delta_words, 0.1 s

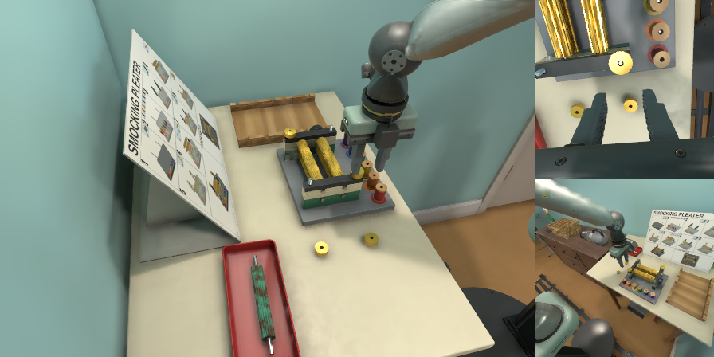R 178 474 505, -1 100 0, 99 1 17, 35. Camera 612, -1 71 71, 100 1 0

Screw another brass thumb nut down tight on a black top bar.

R right 6 down 8 near 25 ccw 25 tipright 1
